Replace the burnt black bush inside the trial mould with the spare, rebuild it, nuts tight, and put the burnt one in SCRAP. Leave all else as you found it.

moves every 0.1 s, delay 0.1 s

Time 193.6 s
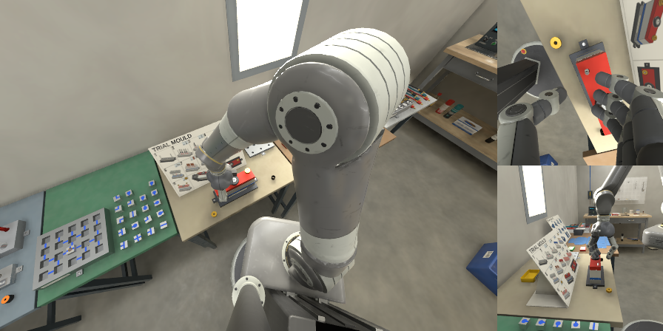C559 R471674325500600500480500598042t500466676i530532678m500532678r470532678e521528287

R478500475500448500500
R479502477499451500500
R482507480499456500500
R486519484500465500500
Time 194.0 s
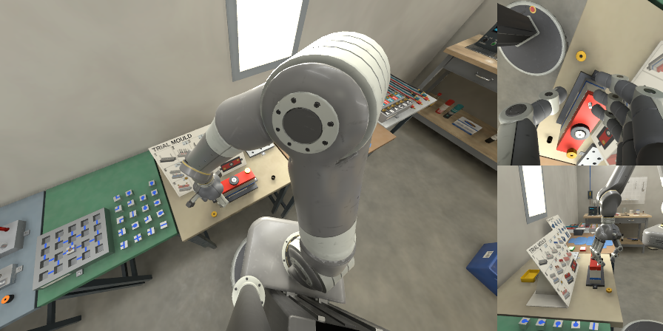C559 R462675314500600500416500555042t500466676i530532678m500532678r470532678e519528288

R490535489500476500500
R493545492499482500500
R494547493500485501500
R495539494500488501500
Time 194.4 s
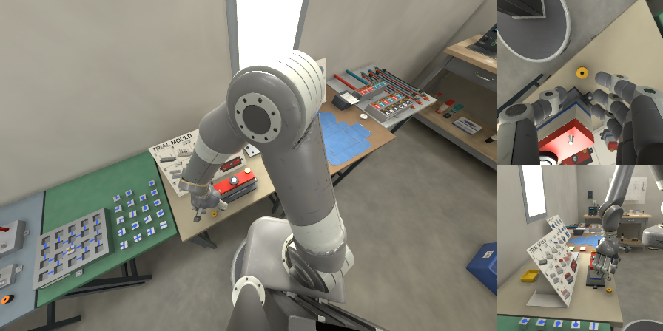C559 R458691309501600500402501520042t500466676i530532678m500532678r470532678e509536297

R497526495500492501500
R499513499
R500504500501499500500
hold
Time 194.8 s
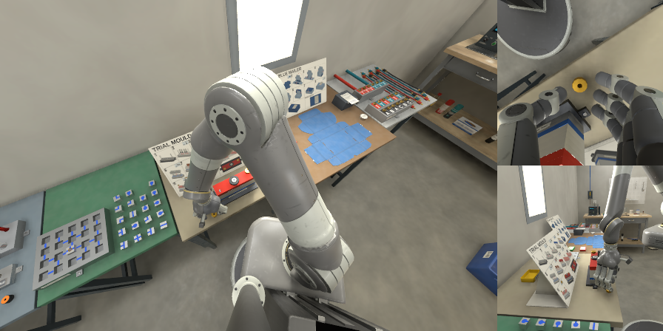C559 R456701308500600500400500510042t500466676i530532678m500532678r470532678e500543302

hold
hold
R501508499
R501516498
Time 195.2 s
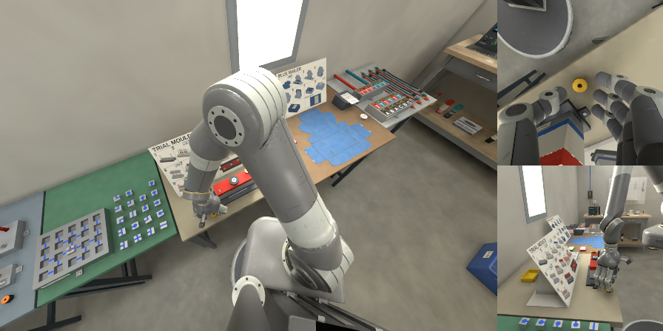C559 R456701308500600501400500510042t500466676i530532678m500532678r470532678e499543301

R500518499
R500516500
R501510500
hold
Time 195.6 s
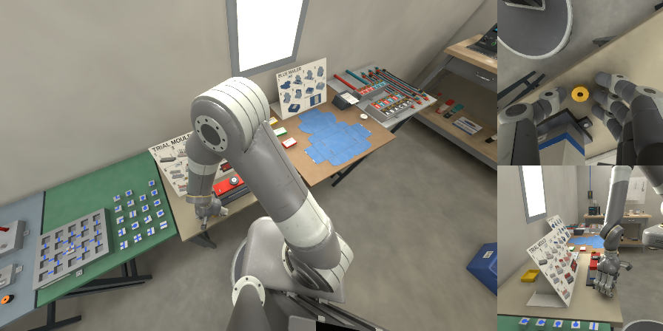C559 R457709307500600500400500510042t500466676i530532678m500532678r470532678e493548302

Rt500505500i500497500m500496500r500496500
Rt500511500i500489500m500489500r500489500
Rt500505499i500498500m500498500r500498500
Rt500511497i500495499m500496499r500495499
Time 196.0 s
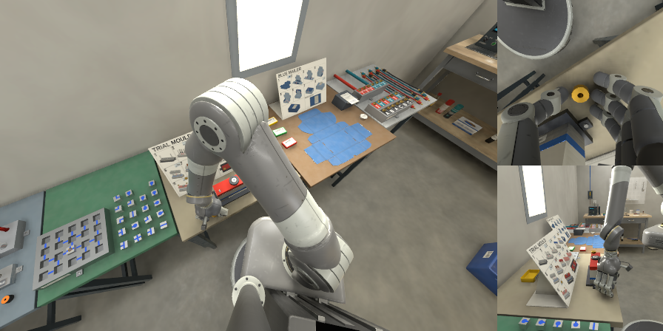C559 R457709307501600500400500510031t500471676i530526678m500526678r470526678e493548302

Rt500515495i500493498m500493498r500493498
hold
Rt500509497
Rt500508498i500497500m500490498
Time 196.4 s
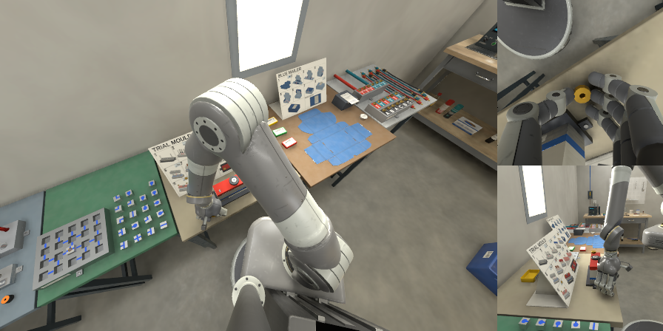C559 R457709307500600501400500510023t500480674i530520676m500526678r470520676e493548302

Ri500498500r500498500
R500499500m500489497
R500492500i500498500m500488497r500498500
R500485500499499500500t500508498
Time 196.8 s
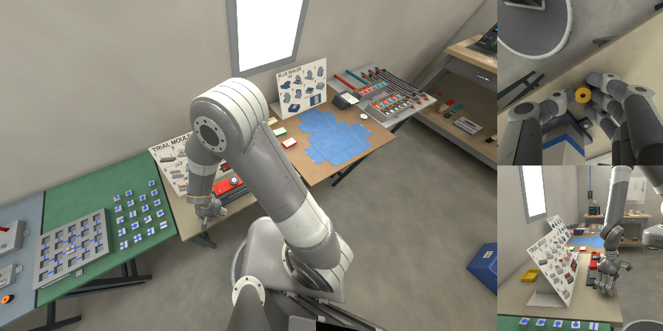C559 R457709307500600501400500510023t500480674i530518676m500526678r470518676e493548302

R501477501499494500500m500487497
R502469504500487500500
R503461507500477500500
R504455510500470500500t500507498m500489497r500499500
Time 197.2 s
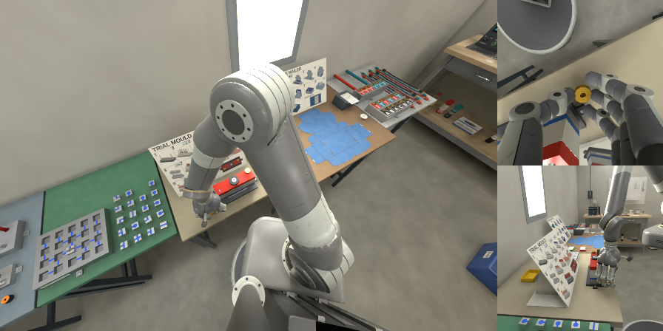C559 R457697308500600500400500494023t500480675i530516676m500526679r470517676e502542302

R504454511500467500500t500505498r500500501
R504458510499467500500t500504499i500501501m500490498r500501501
R504470511499466499500t500503500
R504483512500463499500t500502500i500502501m500491498
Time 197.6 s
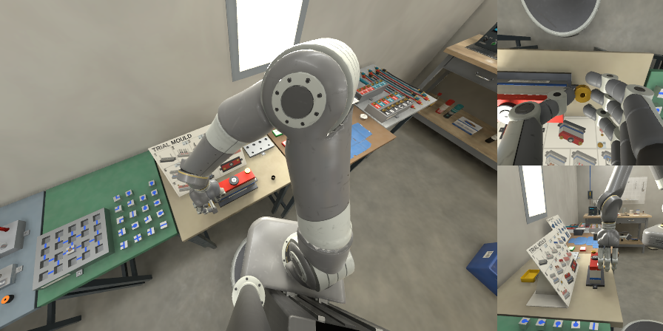C559 R459678313499600500415500447023t500480675i530517677m500526679r470517677e520533300

R504492514500458500500t500502499r500502500
R505497514500454500500t500501500i500502501m500493498r500503501
R506500515500453500500i500502501m500494499
R506500515500453500500t500501500i500503501r500502501
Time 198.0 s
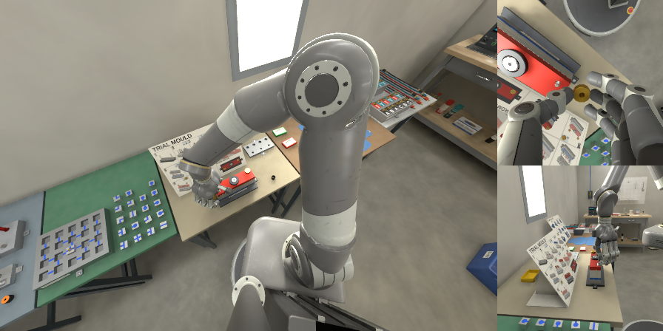C559 R461674319500600500467500406024t500478676i530519678m500525679r470519677e527533303

R505500514500452500500t500501499i500502500m500496498r500502500
R505500514500452500500m500496498
R505501514500455500500t500501499
R505501513500460500500t500503499m500496499
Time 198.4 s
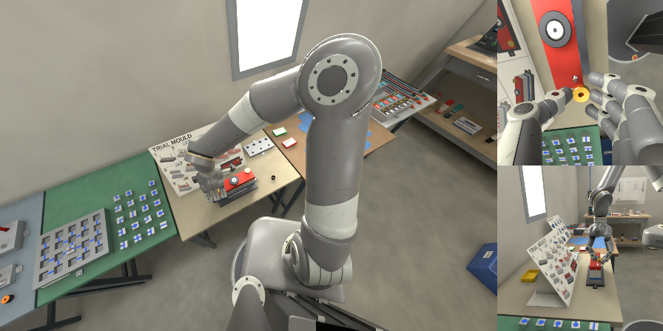C559 R463674326500600500539500408025t500476676i530521678m500524678r470521678e534537312

R503503509500470500500t500506499i500499500m500495499r500498500
R502505505501483500500t500509497i500497499m500493498r500496499
R501505502501493500500t500511496i500496499m500492498
Rt500508497i500497499
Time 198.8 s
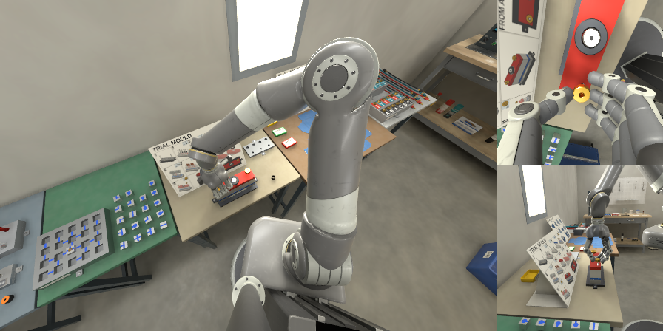C559 R465676329500600500571500429023t500478676i530519677m500525679r470519677e538541317

Rt500505498i500499500m500492498
Rt500503499i500501500m500492498r500501500
R500499499500500500500t500502500m500493498r500502501
R500502499t500502500i500502501
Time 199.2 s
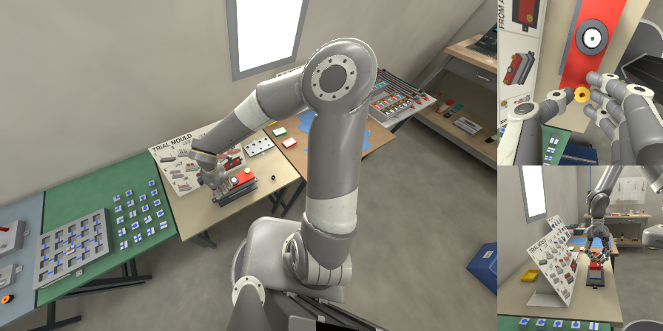C559 R465677329500600500571500430024t500479675i530518677m500526679r470518677e537541318

R501506499
R501508499t500502499
R500507499i500501500r500501500
R500505500t500501499m500495499
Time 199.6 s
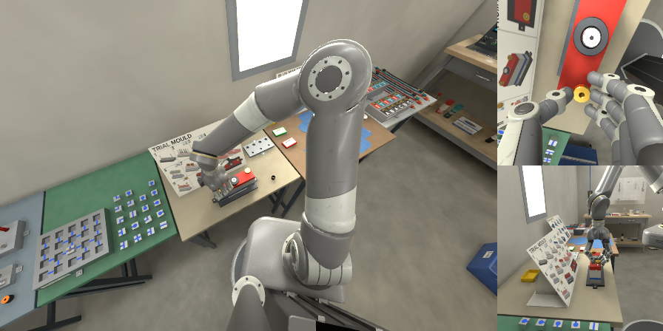C559 R465679329500600500571500430024t500477676i530519678m500525679r470519678e536542319

hold
Rt500502500m500494499
Rt500505499i500499500m500493498r500499500
Rt500508498i500497499m500491498r500497499
R500501500500516500500t500506498i500498499m500492498r500498499e490493490
R500501500500538500500t500505499m500493498r500499500
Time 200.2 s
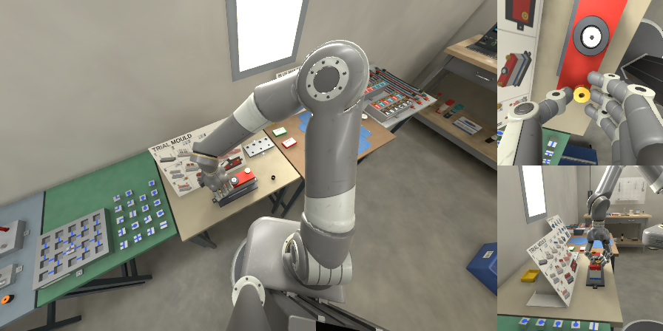C559 R465680329500600500571500430023t500478676i530519678m500525679r470519677e536543319

R500501500500551500500t500503499i500501500r500501500
R501501501500554500500
R502500501500555500500t500502500i500502501m500494499
R502500500500556500500r500501501
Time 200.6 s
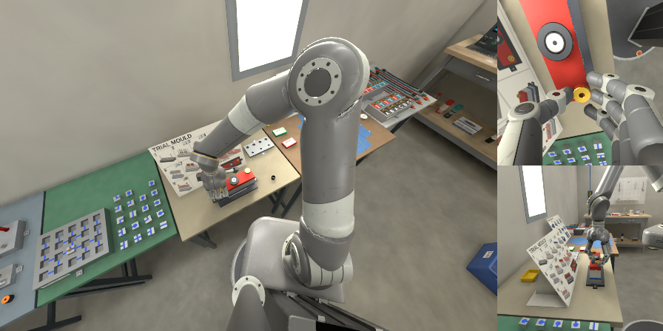C559 R465680329500600500510500400024t500478676i530518677m500525679r470519677e530538313

R502501500500555500500t500503499
R503501500500555500500t500503499
R502501500500555500500t500502499
R502501499500555500500t500501500m500495499r500501500
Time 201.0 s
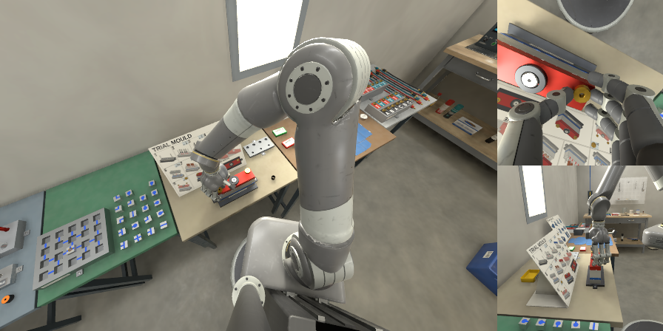C559 R466680329500600500431500428024t500478676i530520678m500525679r470520678e526535306

R502500499500555500500i500501500
R502500498500555500500
R501501498500554500500
R501501498500554500500t500501500
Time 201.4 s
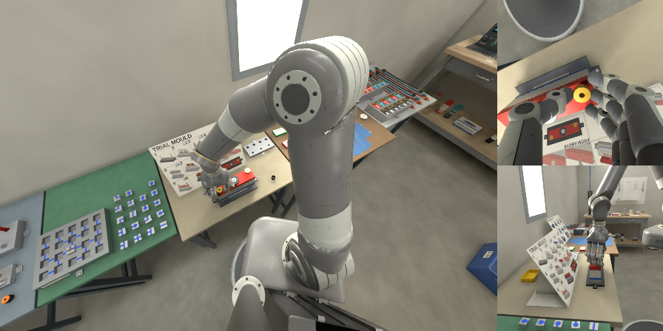C559 R466680328499600500400499505025t500478676i530520678m500525679r470521678e521533300

R501501498499555500500
R501501498499555500500
R500500499500555499500
R500500498500554499500
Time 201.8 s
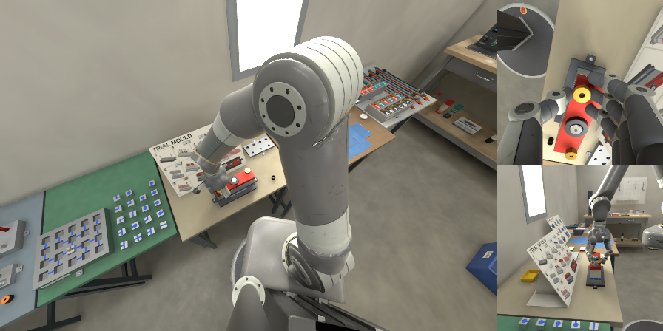C559 R466680328499600500438500578025t500478676i530521678m500526679r470521678e517532295

R499501498500554500500
R499501499500555500500t500501499
R499500499500555500500
R499500499500555500500
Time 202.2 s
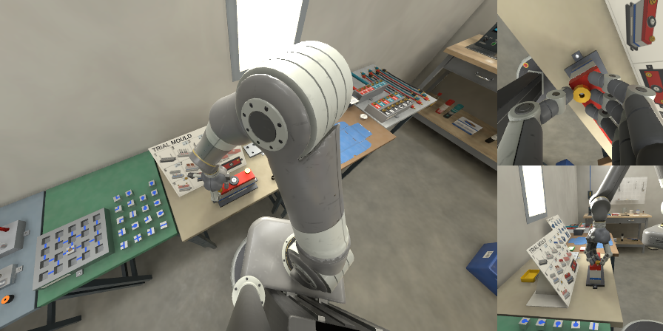C559 R465680328500600500518500598025t500477676i530521678m500525679r470521678e512532290

R499500500500555500500
R499500500500555500500t500503499i500499500m500494498r500499500
R499500500500556500500t500504499
R499500501500552500500m500493498
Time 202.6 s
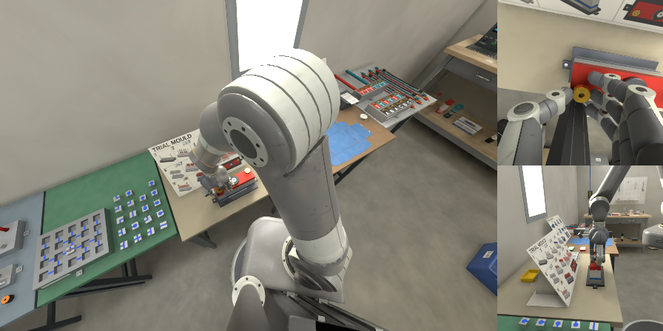C559 R465680328500600500586500551025t500477676i530521678m500525679r470521678e507532286

R499500501500545500500
R499500501500527500500t500502499m500497499
R500498500500501500500t500499500m500500501
R501498500500476500500t500498500i500502500m500501500r500502500
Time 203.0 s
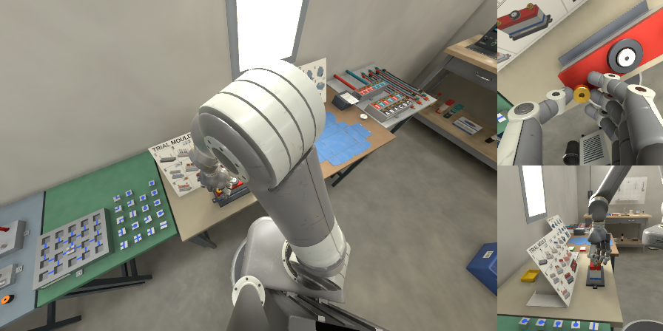C559 R465680328500600500599500488024t500478676i530520678m500525679r470520678e503533282

R502499500500458500500t500497500i500504500m500502500r500504500
R502499500500448500500t500496500i500505500m500504499r500505500
R502500500500445500500t500492500i500508500m500507499r500508500
R502500500500445500500t500492499m500503499
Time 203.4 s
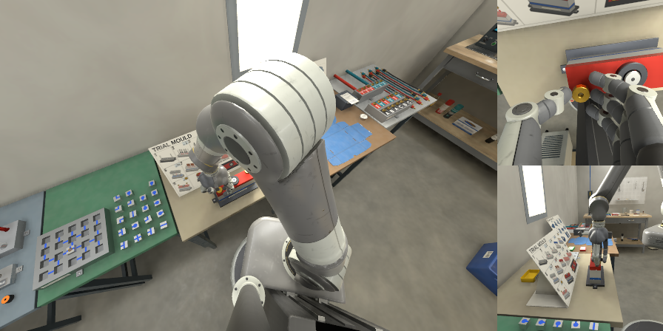C559 R465680328500600500590500543030t500474676i530523678m500527679r470523678e507532285

R501500500500445500500t500495499
R500500500500445500500t500498500m500499500
R500500500499446500500m500499500
R500500500499446500500m500499500
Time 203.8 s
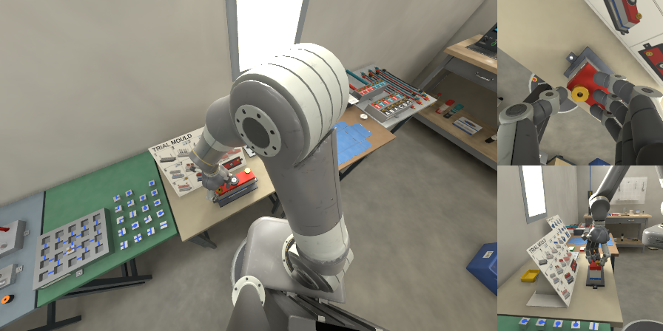C559 R466680328500600501526499597040t500468675i530529678m500531678r470529678e511532290

R500500500500445500500t500501500
R500500500500445500500
R501499500500446500500
R501499500500446500500
